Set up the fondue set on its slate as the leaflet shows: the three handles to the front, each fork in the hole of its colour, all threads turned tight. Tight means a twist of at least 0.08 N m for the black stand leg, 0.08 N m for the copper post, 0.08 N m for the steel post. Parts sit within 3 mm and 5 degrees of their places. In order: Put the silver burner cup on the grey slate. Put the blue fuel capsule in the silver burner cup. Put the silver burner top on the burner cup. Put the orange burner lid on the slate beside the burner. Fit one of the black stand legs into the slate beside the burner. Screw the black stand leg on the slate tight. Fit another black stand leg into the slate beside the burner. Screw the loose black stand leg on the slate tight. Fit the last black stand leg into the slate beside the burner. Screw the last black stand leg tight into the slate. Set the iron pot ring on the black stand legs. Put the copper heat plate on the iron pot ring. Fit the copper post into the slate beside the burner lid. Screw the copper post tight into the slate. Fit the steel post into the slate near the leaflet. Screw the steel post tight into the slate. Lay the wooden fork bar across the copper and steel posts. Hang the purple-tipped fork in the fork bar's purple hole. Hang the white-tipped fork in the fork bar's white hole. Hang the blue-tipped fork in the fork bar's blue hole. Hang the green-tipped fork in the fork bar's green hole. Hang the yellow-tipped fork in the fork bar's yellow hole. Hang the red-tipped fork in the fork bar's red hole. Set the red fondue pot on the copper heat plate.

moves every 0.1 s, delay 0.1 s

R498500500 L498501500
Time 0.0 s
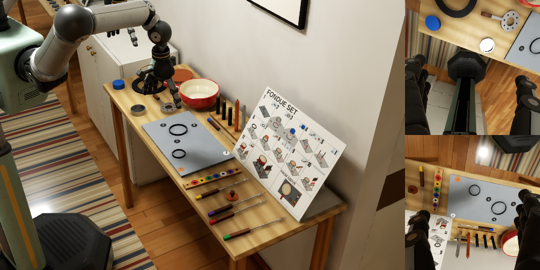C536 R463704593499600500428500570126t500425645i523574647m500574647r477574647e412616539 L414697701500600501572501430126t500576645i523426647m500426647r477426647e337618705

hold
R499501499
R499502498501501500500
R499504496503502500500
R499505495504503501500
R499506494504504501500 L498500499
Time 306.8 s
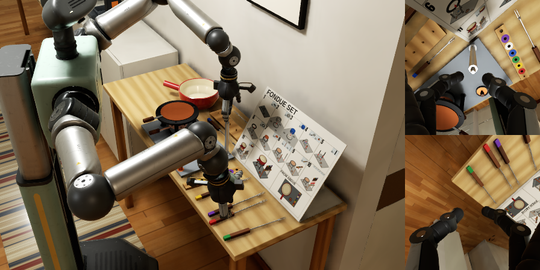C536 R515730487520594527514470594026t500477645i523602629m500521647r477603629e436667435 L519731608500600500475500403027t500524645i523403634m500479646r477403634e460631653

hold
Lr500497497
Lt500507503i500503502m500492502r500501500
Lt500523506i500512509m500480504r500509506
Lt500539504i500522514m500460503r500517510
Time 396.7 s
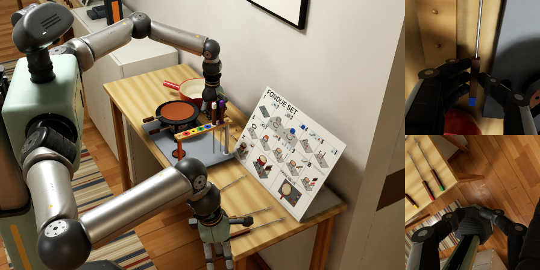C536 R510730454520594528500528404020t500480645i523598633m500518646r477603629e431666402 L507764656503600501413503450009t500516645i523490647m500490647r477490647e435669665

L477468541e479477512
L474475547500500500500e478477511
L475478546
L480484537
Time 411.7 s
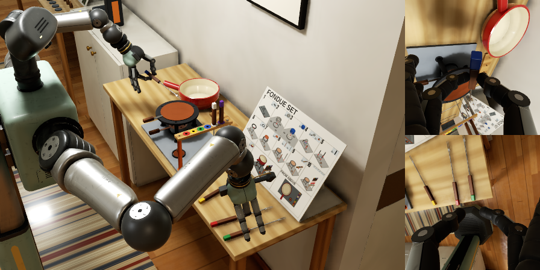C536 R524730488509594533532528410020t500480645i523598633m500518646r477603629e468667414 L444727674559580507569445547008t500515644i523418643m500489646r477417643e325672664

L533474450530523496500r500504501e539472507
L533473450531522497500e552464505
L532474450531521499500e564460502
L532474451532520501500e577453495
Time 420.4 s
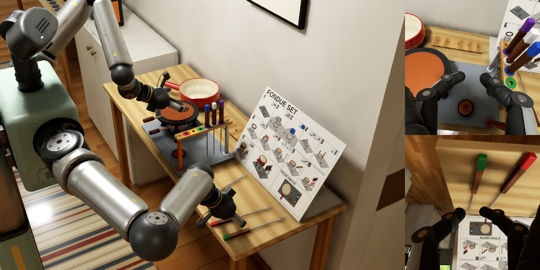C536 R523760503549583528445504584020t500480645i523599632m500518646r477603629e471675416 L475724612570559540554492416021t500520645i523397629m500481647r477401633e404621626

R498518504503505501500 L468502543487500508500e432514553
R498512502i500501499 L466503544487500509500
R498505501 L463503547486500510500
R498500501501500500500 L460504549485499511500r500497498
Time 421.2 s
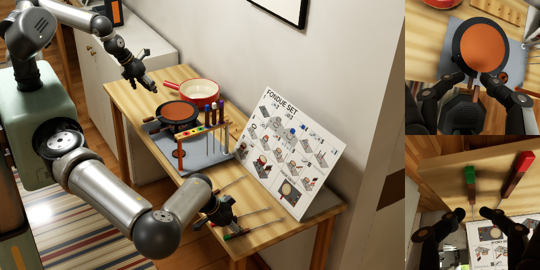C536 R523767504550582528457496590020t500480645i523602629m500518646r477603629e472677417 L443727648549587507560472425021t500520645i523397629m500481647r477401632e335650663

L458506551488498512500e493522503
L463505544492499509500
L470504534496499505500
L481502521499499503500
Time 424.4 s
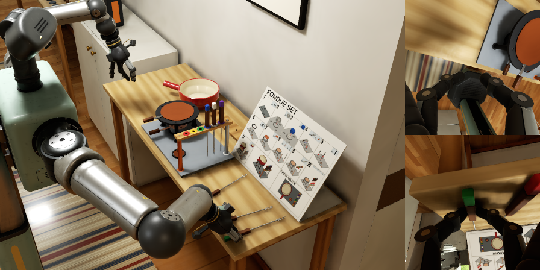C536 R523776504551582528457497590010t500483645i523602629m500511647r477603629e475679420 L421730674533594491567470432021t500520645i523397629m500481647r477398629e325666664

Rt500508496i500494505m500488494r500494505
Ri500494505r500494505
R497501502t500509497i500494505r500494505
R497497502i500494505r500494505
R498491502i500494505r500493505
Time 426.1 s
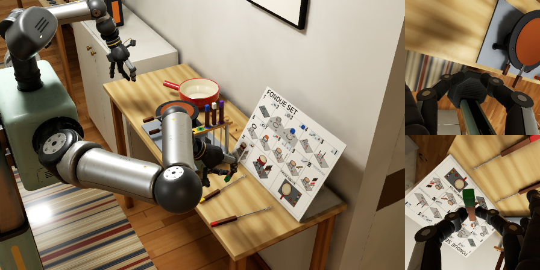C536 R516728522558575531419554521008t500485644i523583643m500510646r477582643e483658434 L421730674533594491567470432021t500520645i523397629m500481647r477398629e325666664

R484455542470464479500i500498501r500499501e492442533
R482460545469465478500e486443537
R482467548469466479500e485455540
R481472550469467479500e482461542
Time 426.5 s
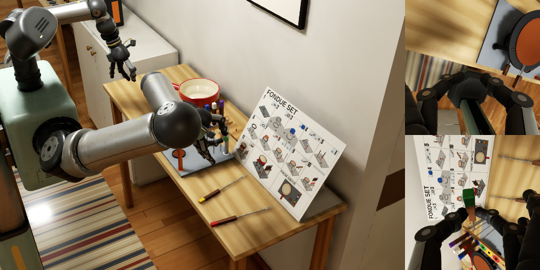C536 R510705541565569533453570445008t500485644i523578645m500510646r477579645e481629456 L421730674533594491567470432021t500520645i523397629m500481647r477398629e325666664

R480476553468467478500e478464545
R479479555467467477500e478473546
R479482555469471479500e481483543
R479482556471473481500e480488541
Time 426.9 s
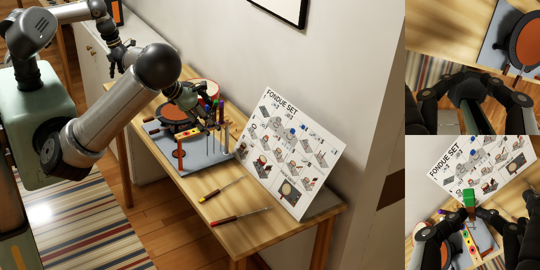C536 R502694563570563534510539408008t500485644i523578645m500510646r477578645e470612483 L421730674533594491567470432021t500520645i523397629m500481647r477398629e325666664

R481483553478480485500e482492535
R482486549485486490500e484496530
R485493538492493494500e491501520
R490500526497497498500t500507498i500499500m500490496r500499500e498503511
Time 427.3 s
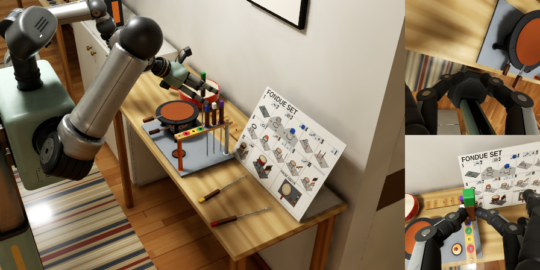C536 R494687586573559535543501410008t500485644i523578645m500510646r477578645e459607504 L421730674533594491567470432021t500520645i523397629m500481647r477398629e325666664

R495502513t500504499i500501500m500494498r500501499e504502499
Rt500503499i500505498m500495498r500504498
Ri500507497r500507496
Ri500507496r500507496
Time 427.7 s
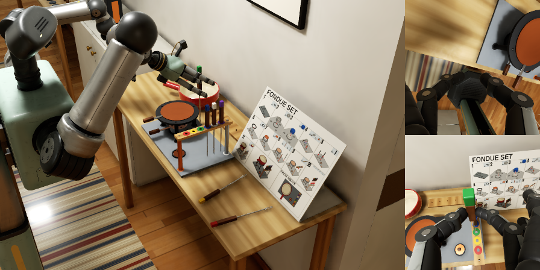C536 R492687593573559536546497411009t500484645i523580644m500511646r477579645e456608511 L421730674533594491567470432021t500520645i523397629m500481647r477398629e325666664

Rr500506497
hold
R498501501
Ri500502499r500501499
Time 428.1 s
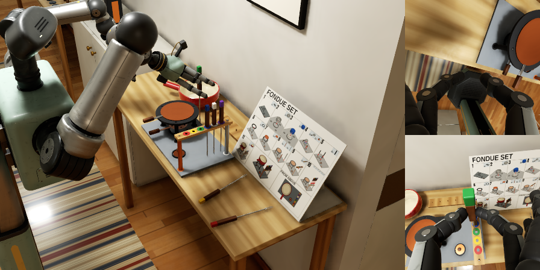C536 R492687592573559536546498411009t500484645i523586641m500511646r477587641e456608511 L421730674533594491567470432021t500520645i523397629m500481647r477398629e325666664

R499501500500500499500
hold
hold
hold
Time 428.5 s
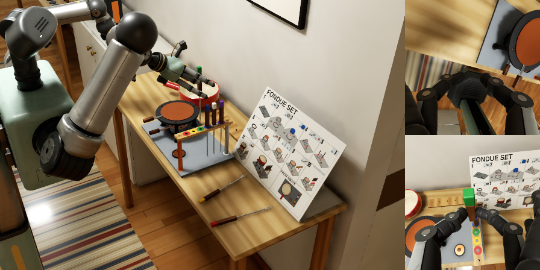C536 R492687592573558536546497411009t500484645i523588640m500511646r477587640e456608511 L421730674533594491567470432021t500520645i523397629m500481647r477398629e325666664

R498501501
R499503500
R499505499500499500500
R499506498
R499506499
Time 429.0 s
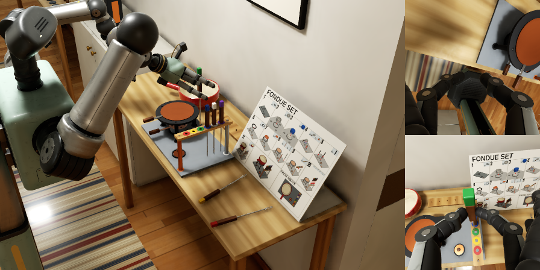C536 R492689592573558537547497412009t500484645i523588640m500511646r477587640e457609511 L421730674533594491567470432021t500520645i523397629m500481647r477398629e325666664

R499506499
R499506499500499501500
R499506499
R499506500
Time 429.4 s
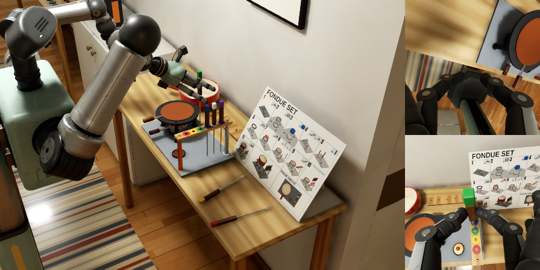C536 R492691591572559537547498412009t500484645i523588640m500511646r477588640e458609510 L421730674533594491567470432021t500520645i523397629m500481647r477398629e325666664

R499506501
R499506501
R498505501
hold
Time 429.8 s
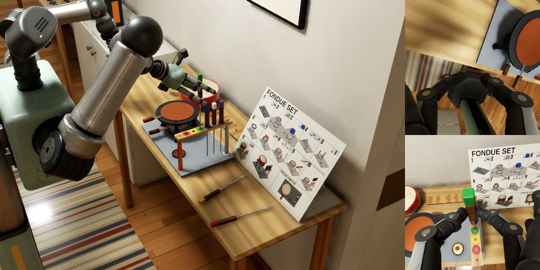C536 R492694591572559537547498412009t500484645i523588640m500511646r477588640e459610511 L421730674533594491567470432021t500520645i523397629m500481647r477398629e325666664

hold
hold
R499507500
R499514500500500499500
R499519501
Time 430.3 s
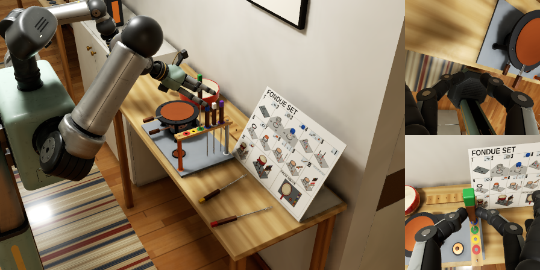C536 R492695591572559537547498412009t500484645i523588640m500511646r477588640e459611512 L421730674533594491567470432021t500520645i523397629m500481647r477398629e325666664

R499522501
R499529501
R498535501e509515510
R498538501
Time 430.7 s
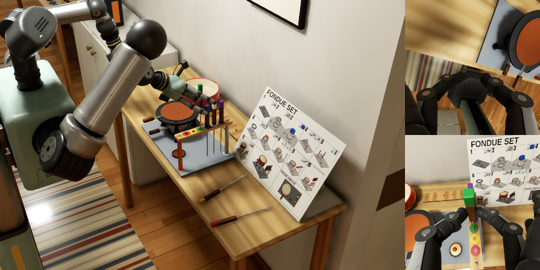C536 R492705591572558537547498412009t500484645i523588640m500511646r477588640e461616517 L421730674533594491567470432021t500520645i523397629m500481647r477398629e325666664

R498538501
R498536501
R499530500
R498518500
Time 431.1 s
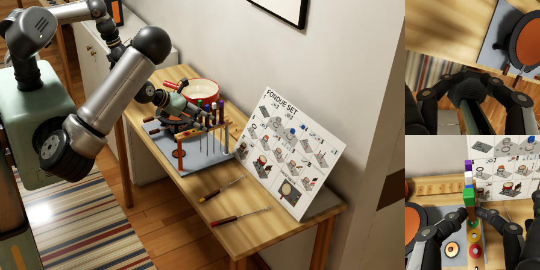C536 R492719591572558537547498412009t500484645i523588640m500511646r477588640e463624526 L421730674533594491567470432021t500520645i523397629m500481647r477398629e325666664

hold
hold
R498500501
hold
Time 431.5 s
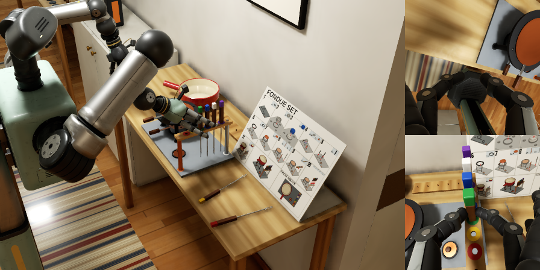C536 R492725591572558537547498412009t500484645i523588640m500511646r477588640e464627529 L421730674533594491567470432021t500520645i523397629m500481647r477398629e325666664

R499501502
R498502502
R498503501
R498504501
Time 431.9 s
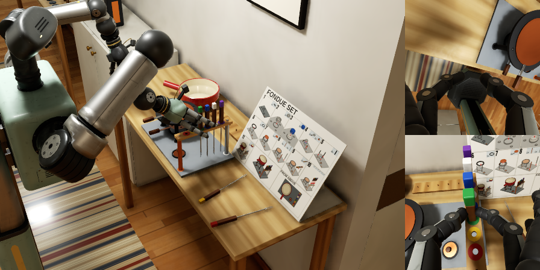C536 R492726591572558537547498412009t500484645i523588640m500511646r477588640e464627529 L421730674533594491567470432021t500520645i523397629m500481647r477398629e325666664

R499503501
hold
Rt500504499i500499500m500493498
Rt500505498i500497502m500492497r500498502
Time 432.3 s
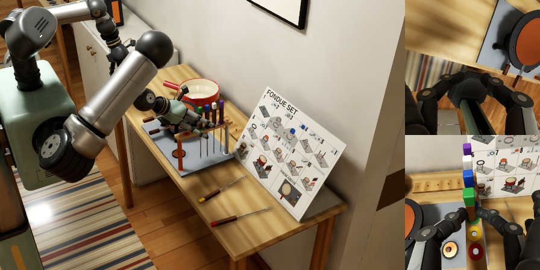C536 R492726591572558538547498412009t500484645i523588640m500511646r477588640e464628529 L421730674533594491567470432021t500520645i523397629m500481647r477398629e325666664

R499502500499501500500t500504499m500494498
Rt500501499i500500501m500498499r500499500
R498503501t500499500i500502499m500501500r500501499
hold
Rt500499500m500501500
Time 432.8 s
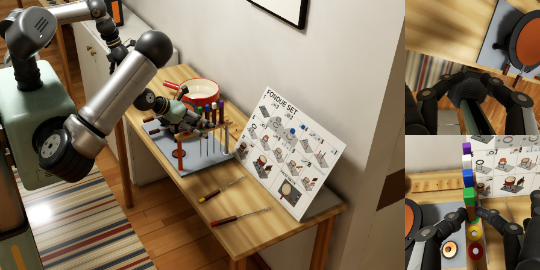C536 R492727591573558537547497412010t500484645i523587641m500511646r477586641e463628530 L421730674533594491567470432021t500520645i523397629m500481647r477398629e325666664

Rt500498500m500501500
Rt500496500m500503500
hold
R498499500t500498500i500506496m500504500r500506496
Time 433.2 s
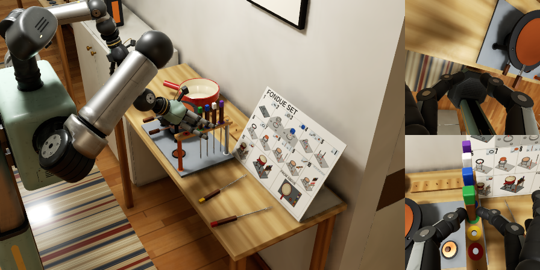C536 R492727591573558536547497412014t500482645i523588640m500513647r477587640e463628530 L421730674533594491567470432021t500520645i523397629m500481647r477398629e325666664

R493494497i500510493r500510493
R487490494i500511492r500512492
R487492488501501501500i500509493r500509493
R492498482504503503500i500506495m500501500r500506495
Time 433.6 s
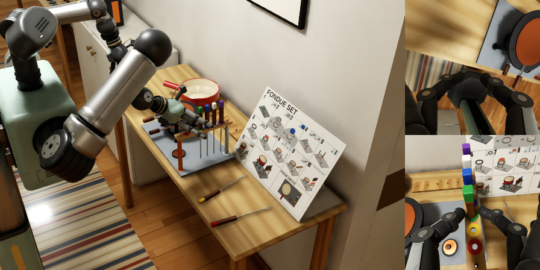C536 R490725589573558537547497412019t500480645i523596635m500517647r477596634e462626529 L421730674533594491567470432021t500520645i523397629m500481647r477398629e325666664

R501506476515511510500e520497472
R508514470525520517500i500502498r500502498
R510516469531526522500r500502498
R509514472533529525500
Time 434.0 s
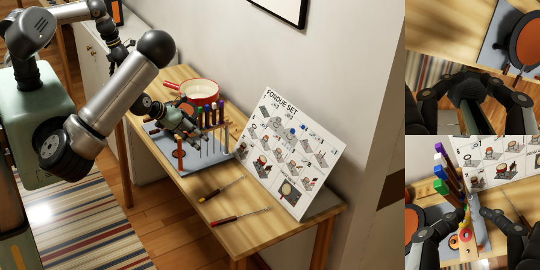C536 R490727579570561537530522407020t500480645i523602630m500518647r477598633e468625522 L421730674533594491567470432021t500520645i523397629m500481647r477398629e325666664

R508513475533530526500e537514443
R507514476532531526500r500505495e533516442
R507516478530532525500
R507518478529533526500
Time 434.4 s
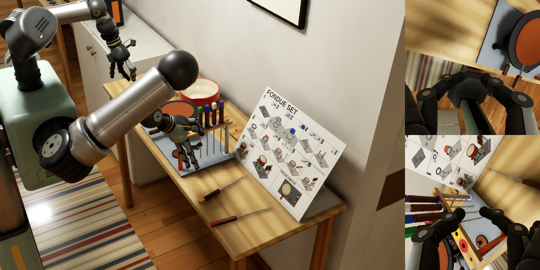C536 R494733567562568539474565429020t500480645i523602629m500518647r477597634e481631504 L421730674533594491567470432021t500520645i523397629m500481647r477398629e325666664

R506520479529534526500
R506522481528535526500e520533437
R505523483527536527500e514532440
R504524485526536527500e512542438
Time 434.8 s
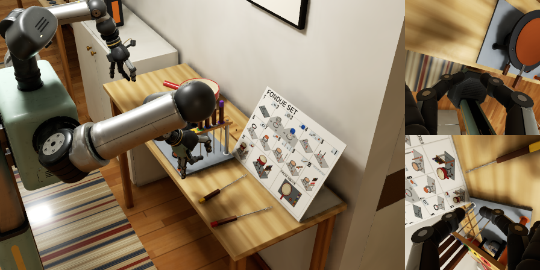C536 R497740559555573540428566478020t500480645i523602629m500518647r477598634e491642485 L421730674533594491567470432021t500520645i523397629m500481647r477398629e325666664

R503525487524536526500e509548439
R504527487523536526500e503544444
R505531486521535524500e498539448
R504534486517530520500e495534455
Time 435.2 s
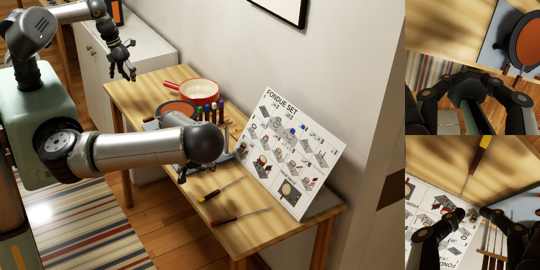C536 R500753552545579541416522550020t500480645i523602629m500518647r477598633e495658467 L421730674533594491567470432021t500520645i523397629m500481647r477398629e325666664

R502532489510518513500
R500525494503507505500
R499515498
hold
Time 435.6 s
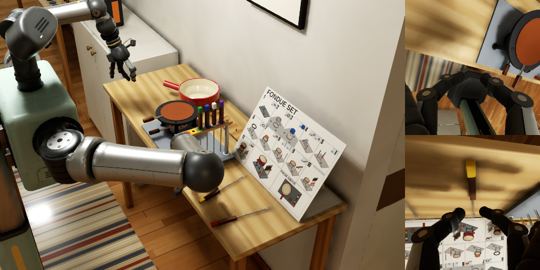C536 R502766546541582541433496575020t500480645i523602629m500518647r477598633e495669458 L421730674533594491567470432021t500520645i523397629m500481647r477398629e325666664

R498500502500499500500
hold
R498500501
R498502501
